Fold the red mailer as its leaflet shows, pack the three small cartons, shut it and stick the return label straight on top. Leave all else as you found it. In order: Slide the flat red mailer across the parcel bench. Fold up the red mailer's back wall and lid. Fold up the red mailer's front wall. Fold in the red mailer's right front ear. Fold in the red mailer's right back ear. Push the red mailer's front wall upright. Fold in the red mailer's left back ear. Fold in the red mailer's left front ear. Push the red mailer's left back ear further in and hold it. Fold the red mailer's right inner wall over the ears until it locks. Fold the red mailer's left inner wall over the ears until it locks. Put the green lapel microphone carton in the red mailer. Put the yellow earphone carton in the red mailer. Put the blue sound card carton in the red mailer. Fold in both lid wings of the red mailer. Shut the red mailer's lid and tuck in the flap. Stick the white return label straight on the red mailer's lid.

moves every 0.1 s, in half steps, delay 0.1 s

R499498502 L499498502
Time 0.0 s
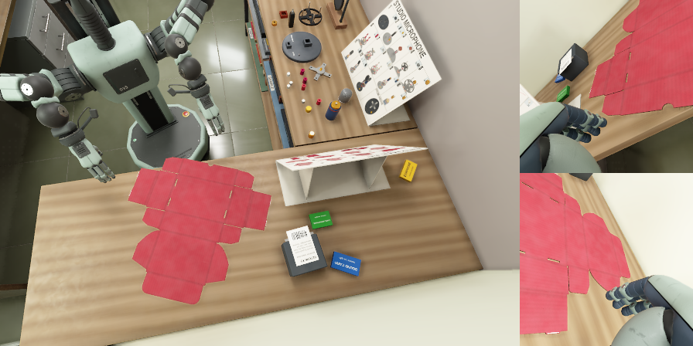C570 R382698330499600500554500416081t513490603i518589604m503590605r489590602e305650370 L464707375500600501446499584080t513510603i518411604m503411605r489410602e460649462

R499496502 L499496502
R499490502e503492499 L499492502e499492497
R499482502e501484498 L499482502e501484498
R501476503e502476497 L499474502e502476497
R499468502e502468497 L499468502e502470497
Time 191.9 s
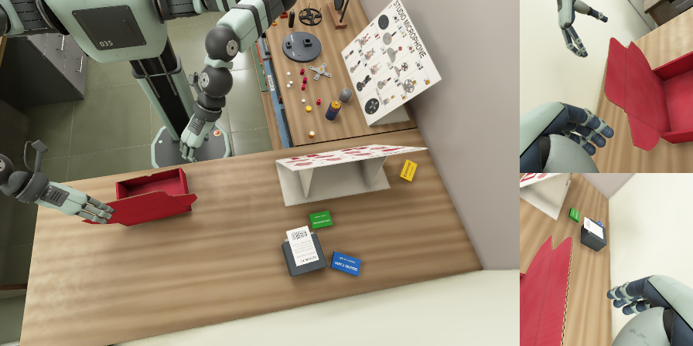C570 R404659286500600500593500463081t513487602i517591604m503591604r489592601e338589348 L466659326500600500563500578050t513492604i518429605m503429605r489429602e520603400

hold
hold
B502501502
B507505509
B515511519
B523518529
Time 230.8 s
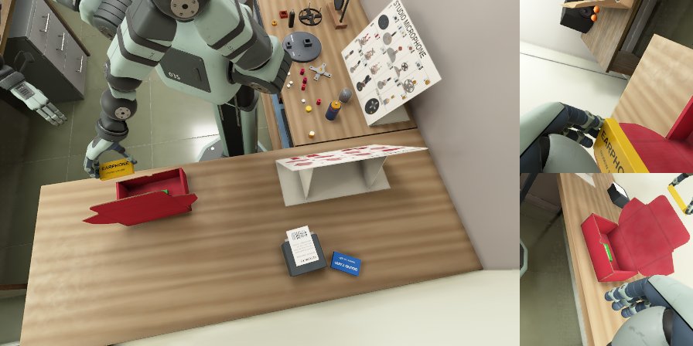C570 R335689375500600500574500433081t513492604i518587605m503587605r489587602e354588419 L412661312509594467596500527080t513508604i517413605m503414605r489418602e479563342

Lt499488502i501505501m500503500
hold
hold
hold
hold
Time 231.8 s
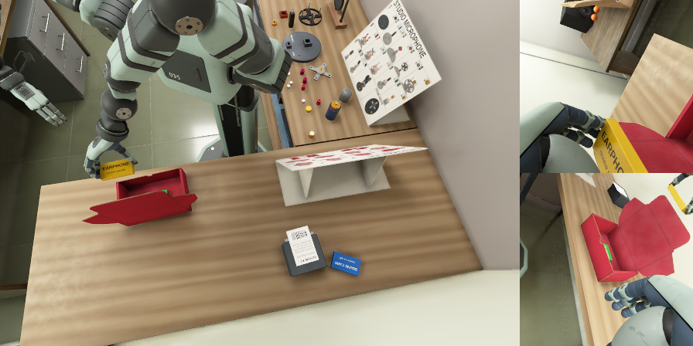C570 R335689375500600500574500433081t513492604i518587605m503587605r489587602e354588418 L412661312509594467596500527080t511509603i518413605m503414605r489418602e480565336

L503498501e509540426
Lt501487503i499504501e506546430
Le504550435
Le500554439
L503498501e497560443
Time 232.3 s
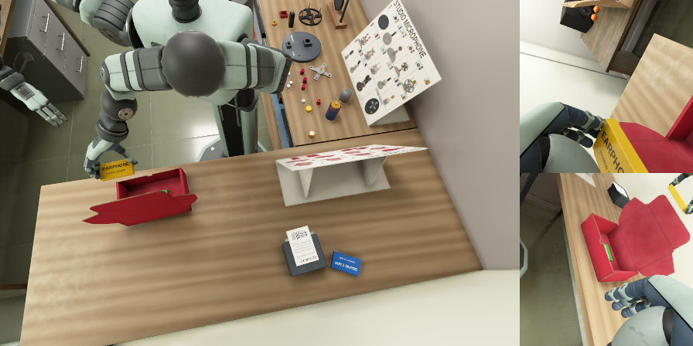C570 R335689375500600500574500433081t513492604i518587605m503587605r489587602e354588418 L412661312510594467596500527080t512509604i517413605m503414605r489418602e483576316

Le495564450
L504528500e486564463
L505570502e474560476
L504594505e467558484
L504600505e467560488
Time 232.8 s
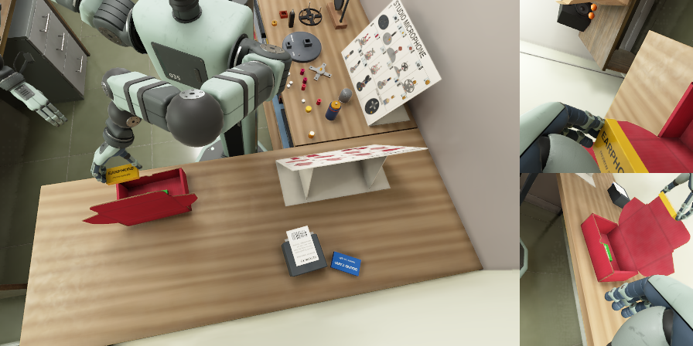C570 R335689375500600500574500433081t513492604i518587605m503587605r489587602e354588418 L412674312510594467596499527080t512509604i517413605m503414605r489418602e479595303

L506598504e471564489
L506600504e476570489
L505598502
L505598502
L503598503
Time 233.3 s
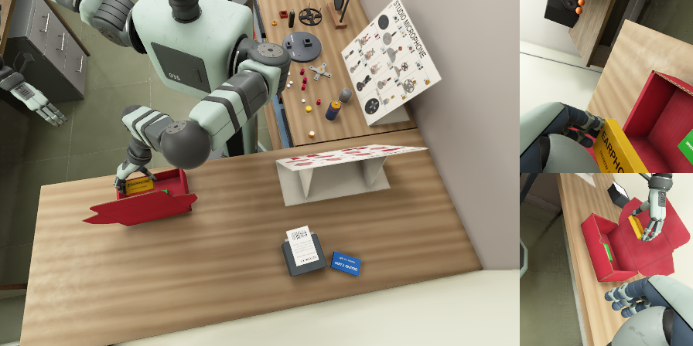C570 R335689375500600500574500433081t513492604i518587605m503587605r489587602e354588418 L413702313510594467596499527080t512509604i517413605m503414605r489418602e472613301

L503598503e488576498
L503598501
L503596501
L503578501
L503554501
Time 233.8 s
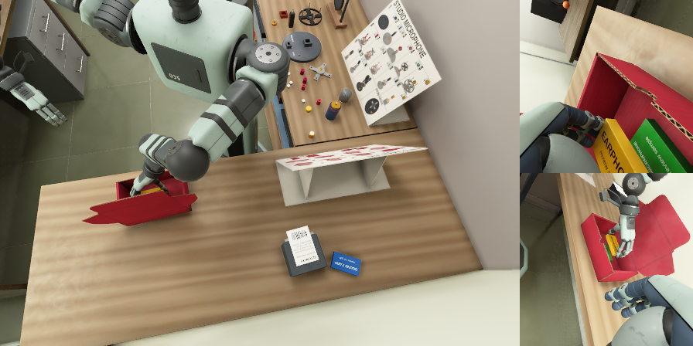C570 R335689375500600500574500433081t513492604i518587605m503587605r489587602e354588418 L413726313510594467596499527080t512509604i517413605m503414605r489418602e469629302

L503532501
L503520501501500502500
L503510501
hold
hold
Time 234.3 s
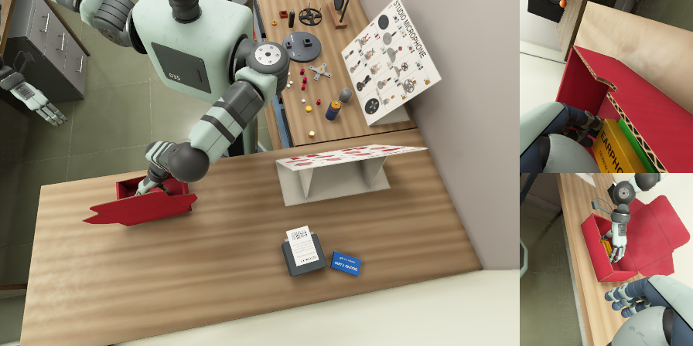C570 R335689375500600500574500433081t513492604i518587605m503587605r489587602e354588418 L413733313509594467596500527080t511509604i517413605m503414605r489418602e468635303

Lt502487503m501503500
Lt502488503i500503501
Lt501495501i500501500m500501500
Lt500499500i500499500m499500500
Lt500501500m500499500r500499500
Li500499500m500499500
Li500499499m500498500r500498500
Lt500501500i500498499m500498500r500497500
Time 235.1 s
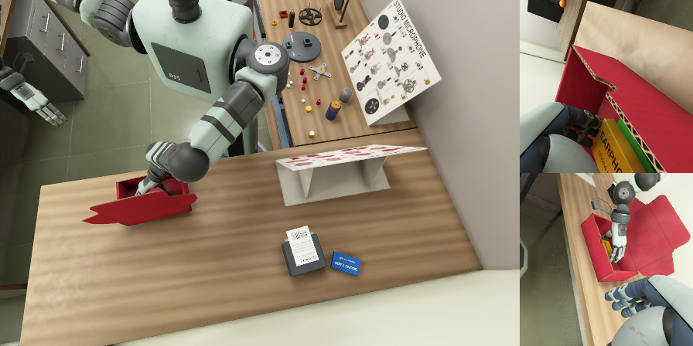C570 R335689375500600500574500433081t513492604i518587605m503587605r489587602e354588418 L413733313509594467596500527080t511511603i517412604m503413605r489417602e468635303

Lt501505498i500493497m500494499r500492500
Lt501506497i501494497m500494498r500488498
Lt501503498i501497498r500491498
Lt501500500i501500500r500496498
Lt501498501
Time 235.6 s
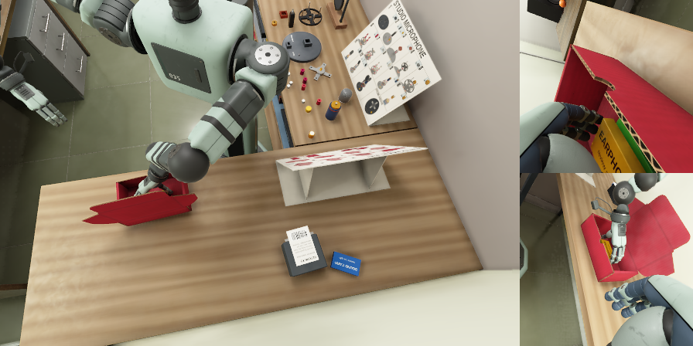C570 R335689375500600500574500433081t513492604i518587605m503587605r489587602e354588418 L413733313509594467596500527080t512517600i518406602m503407603r489405600e468635303

hold
Li500501500
hold
L503496501
L503490501
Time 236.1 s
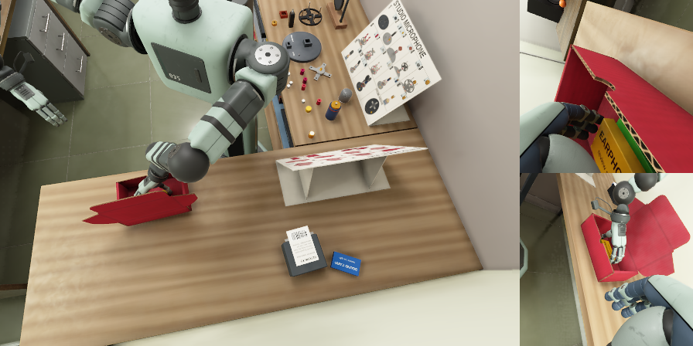C570 R335689375500600500574500433081t513492604i518587605m503587605r489587602e354588418 L413733313509594467596500527080t513515601i518407602m503406603r489405600e468635303

L503470501
L503446501e511472491
L503420501503500501500
L504402500505500502500
L506424499
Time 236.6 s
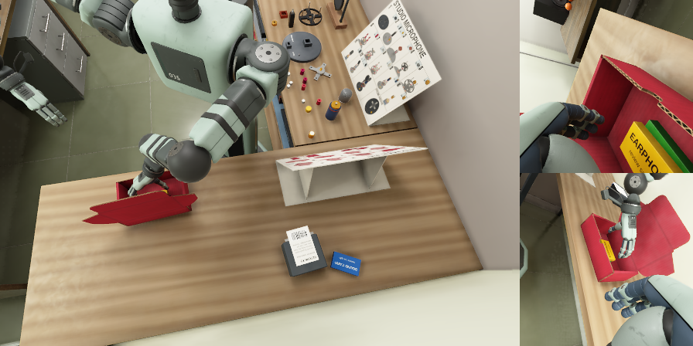C570 R335689375500600500574500433081t513492604i518587605m503587605r489587602e354588418 L413719313509595469596500527080t513515601i518407602m503406603r489405600e470628301

L504468500
hold
hold
hold
hold
